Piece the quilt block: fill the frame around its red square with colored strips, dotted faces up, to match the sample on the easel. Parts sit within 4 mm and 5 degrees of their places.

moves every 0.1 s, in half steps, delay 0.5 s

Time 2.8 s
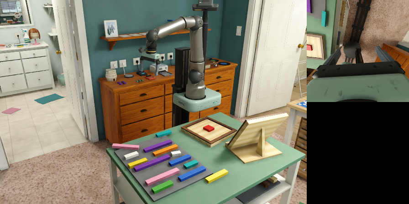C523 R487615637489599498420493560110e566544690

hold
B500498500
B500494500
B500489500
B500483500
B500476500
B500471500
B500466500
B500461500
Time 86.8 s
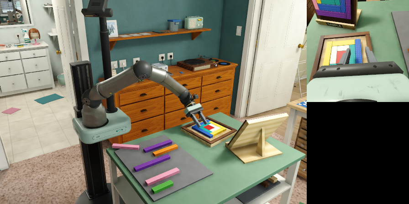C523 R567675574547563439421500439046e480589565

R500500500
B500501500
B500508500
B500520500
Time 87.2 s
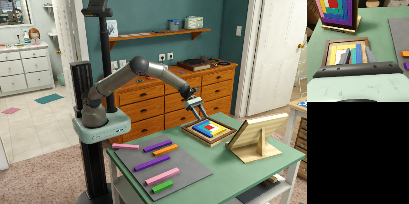C523 R567666574547563439421500439046e476583565

B500534500
B500546500
B500554500
B500558499
B500559499
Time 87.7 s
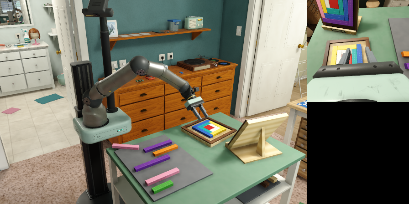C523 R568666575547563439421500439046e477583566

B500556500
B500549500
B500540500
R499498498 B500528500
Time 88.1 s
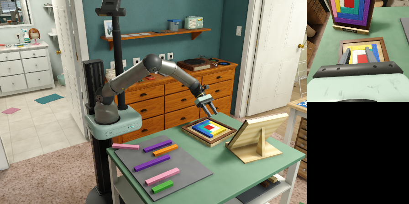C523 R587666586547563439421500439046e493583576

B500514500
hold
hold
hold
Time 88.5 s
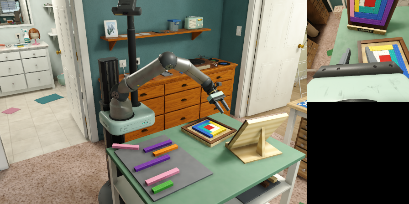C523 R607666599547563438421499439046e514583589

hold
hold
R490500485
R478500467
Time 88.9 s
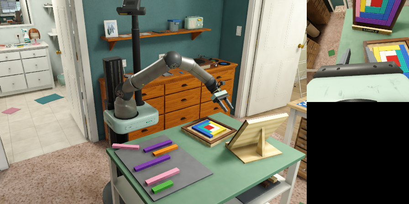C523 R612666601547563438421500439046e521583593

R463500447500496500500
R452502435500492500500
R444500426501488502500
R439500419503482501500
R434502420503480501500
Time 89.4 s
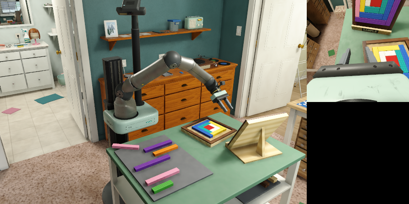C523 R611666600547563438421499439046e520582592

R431502421502480504500e417462459
R429502427502478504500
R426502426503480501500
R424502430501482502500
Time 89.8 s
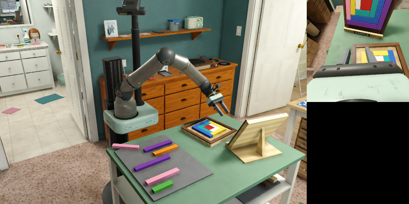C523 R601666586550564441424499435046e509575584

R421504433501482502500
R419504437501482502500
R415504439501482502500
R412504443501484502500
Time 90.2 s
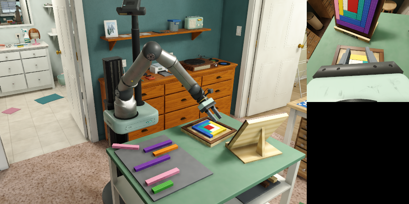C523 R586667569558565451436500423046e491566575

R410504446503484501500
R408504452503484501500
R403504454501486502500
R401506463501486502500
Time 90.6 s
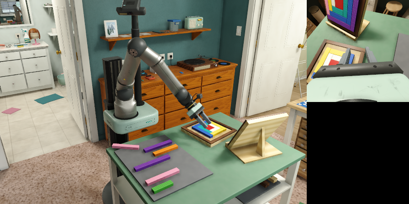C523 R568667554564566460447499415046e472560570

R399506468501486502500
R397506473500488500500
R396506479500488500500
R395508486501490502500
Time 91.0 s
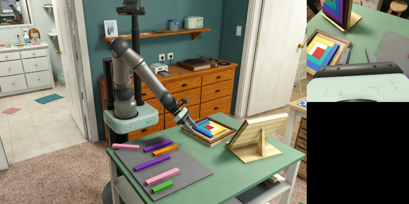C523 R548668542567567470459500409046e449560565

R394508493501490502500
R394508500501490502500
R394508505500490500500
R395508511500492500500
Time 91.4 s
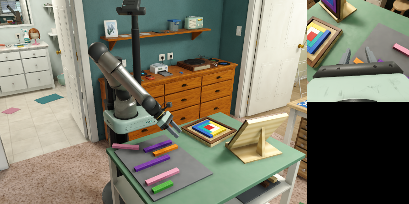C523 R525670535569568477468500405046e422565563

R395508516501494502500
R395510520501492502500e425536585
R396512522
R395514520503496501500
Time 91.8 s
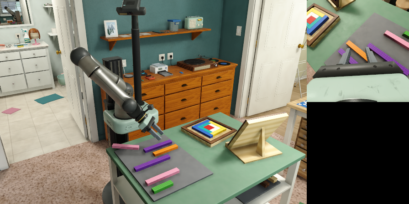C523 R501671533570569483476500403046e397573573

R400514522503496501500
R415518519
R435522514500498500500
R465526507e484522517
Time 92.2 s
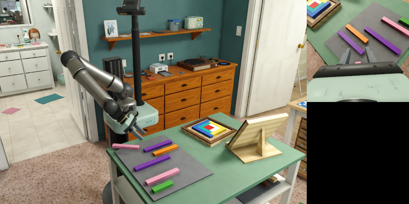C523 R478673537571569487482499402046e378581591

R489524501e491516496
R502518499e498506488
R506510499e501500488
Re502498495
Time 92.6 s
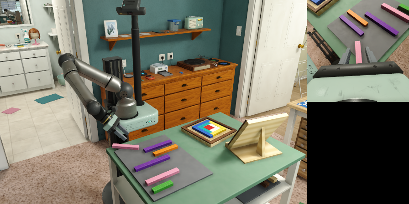C523 R454677542571569489485500401046e367589612

hold
hold
hold
hold
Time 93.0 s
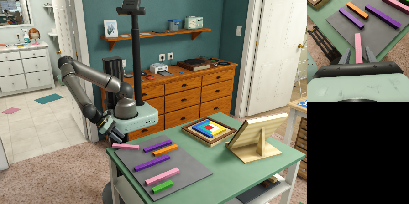C523 R451681542571569489485500401046e366591611

R510516497
R520530494499500503500
R521530493
R514524497500500500490
R509516500
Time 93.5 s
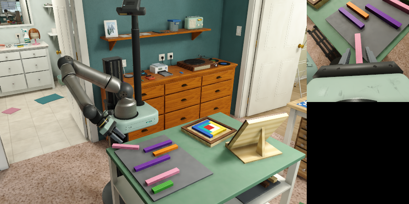C523 R452681542571570489485500401046e366591610

R504508498
R502504499
hold
hold
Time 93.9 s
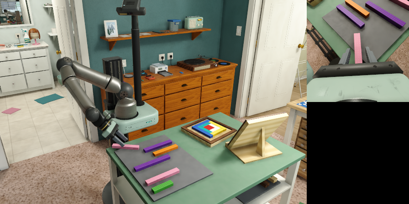C523 R456687541570570489485500401045e366593602

R500500500500500500476
hold
hold
hold
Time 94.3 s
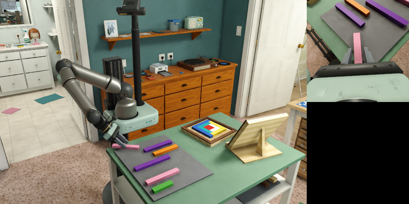C523 R456689541571570489485500401036e366593601

hold
hold
R501480502
R503460501e506478524
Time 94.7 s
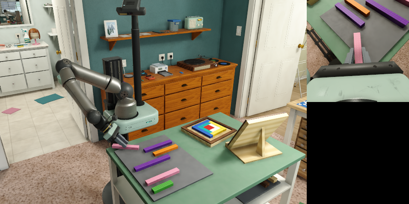C523 R456689541571570489485500401023e366593601

R516444500e513470520
R536436499500496500500e518466508
R566446501500490500500e526470472
R589462500500486500500e532476437
R602476500499482498500e539482416
R606484502499480498500e545488406
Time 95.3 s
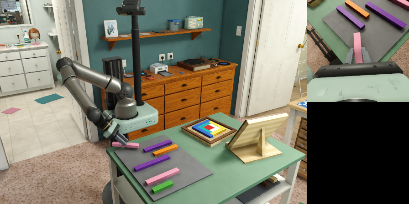C523 R457684541570570489485500401023e367591603

R606490502500480500500e553492404
R605492505502482499500
R604494508499482498500
R603496511499482498500
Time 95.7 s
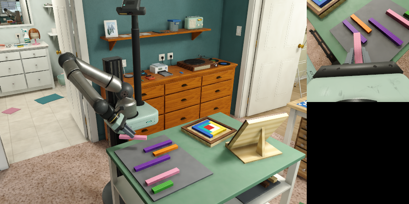C523 R470673541570571494492500400023e373583597

R606498511500482500500
R605498514500480500500
R603498518500480500500e586506431
R602500520500482500500e587510438
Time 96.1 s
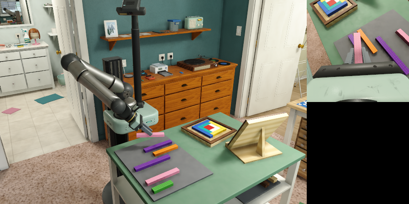C523 R494670542571570505507500400023e385581576

R603500522500482500500
R603502527500482500500
R602502529499482498500
R600502530499482498500
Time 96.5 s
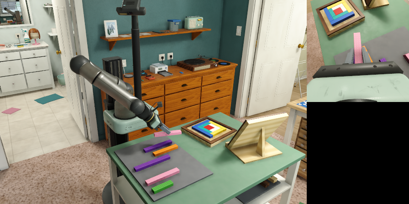C523 R518670545569570516522500402023e404580558

R598504531500482500500e598522470
R598504534500480500500e597528473
R598506534500480500500e599530481
R598508534500482500500e600530487
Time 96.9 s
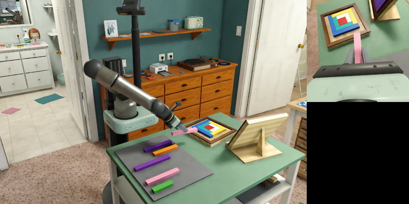C523 R541670550566570526536501407023e425582546

R597512537500486500500e599532495
R594514536499488498500
R578522531499492498500
R557528522
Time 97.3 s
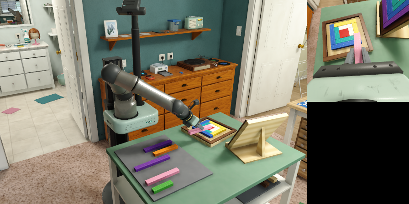C523 R563671557562570536550501413023e447587539

R531530511
R511526503
R503518501
R500510500
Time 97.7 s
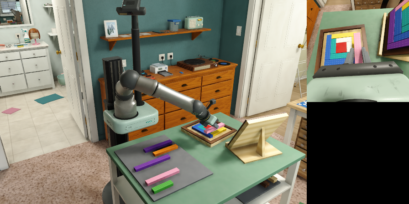C523 R585674565557570543560501420023e469594537

hold
R499500498
hold
hold
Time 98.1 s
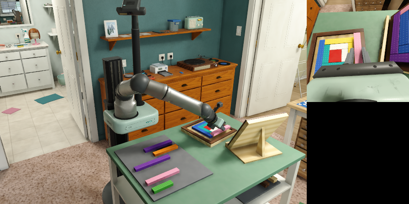C523 R593680568556570544561500421023e479599538

hold
hold
hold
R501502502500498500500
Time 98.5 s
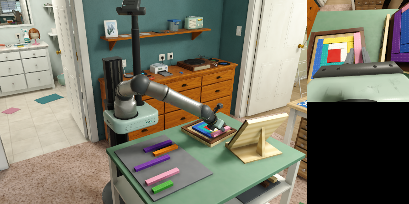C523 R593681568557570544561500421023e479600537

R499504503
R499508503
R500510500
R498510501
R496508502
R499508503
R501508502
